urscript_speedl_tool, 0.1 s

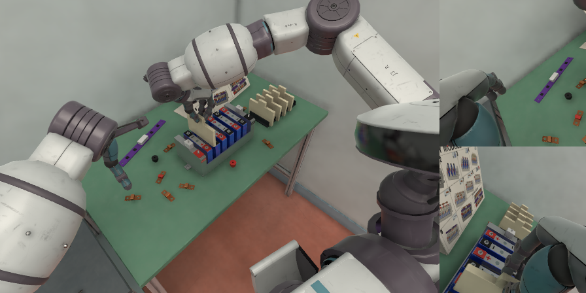R -83 613 689, 3 100 5, 73 -5 68, 7, tips 22 44 153, 34 70 155, 9 72 154. L -290 521 408, 0 100 1, 62 1 -78, 119, tips 21 36 139, 30 -151 139, 6 -151 140. Base. Camera 850, -1 75 66, 100 2 0

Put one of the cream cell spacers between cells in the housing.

speedl(in_tool([0.025, -0.003, 0.017, 0.06, -0.01, 0.05]), a=5) # right
rq_move(255) # right
set_thumb([0.000, 0.000, 0.000]) # right
set_index([0.000, 0.000, 0.000]) # right
set_middle([0.000, 0.000, 0.000]) # right
speedl(in_tool([0.000, 0.000, 0.000, 0.00, 0.00, 0.00]), a=5) # left
rq_move(0) # left
set_thumb([0.000, 0.000, 0.000]) # left
set_index([0.000, 0.000, 0.000]) # left
set_middle([0.000, 0.000, 0.000]) # left
set_base([0.000, 0.000, 0.00])
